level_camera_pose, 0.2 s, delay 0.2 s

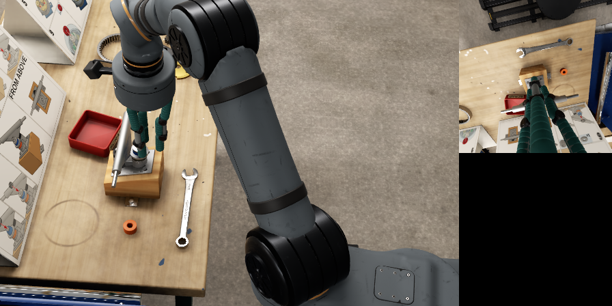R -100 957 795, 0 100 1, 46 1 -89, 24. Camera 1076, 4 77 63, 100 -5 0
R475739449500600501546501411024

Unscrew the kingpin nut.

R470739449500600501546500411024
